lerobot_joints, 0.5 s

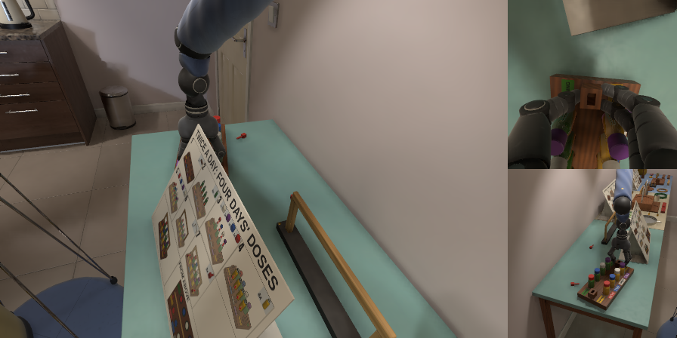R joints 97 28 -123 118 -61 -8 25, 612 -110 59, 0 0 -100, -87 49 0, 28, tips 0 -28 177, 15 23 178, -15 22 177. Torso joints 760. Camera 337 -680 543, 51 59 -62, 79 -62 6
{"j1.pos": 97.2, "j2.pos": 28.5, "j3.pos": -122.7, "j4.pos": 117.6, "j5.pos": -61.4, "j6.pos": -7.9, "j7.pos": 24.8, "grip.pos": 18, "thumb_x.pos": 0.0, "thumb_y.pos": -28.2, "thumb_z.pos": 176.7, "index_x.pos": 15.2, "index_y.pos": 22.6, "index_z.pos": 177.8, "middle_x.pos": -15.2, "middle_y.pos": 22.1, "middle_z.pos": 176.9, "t1.pos": 760.3}

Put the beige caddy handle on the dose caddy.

{"j1.pos": 97.8, "j2.pos": 28.1, "j3.pos": -122.7, "j4.pos": 118.2, "j5.pos": -61.2, "j6.pos": -7.0, "j7.pos": 25.9, "grip.pos": 10, "thumb_x.pos": 0.0, "thumb_y.pos": -29.1, "thumb_z.pos": 176.7, "index_x.pos": 15.2, "index_y.pos": 21.9, "index_z.pos": 178.0, "middle_x.pos": -15.2, "middle_y.pos": 21.1, "middle_z.pos": 176.8, "t1.pos": 758.0}
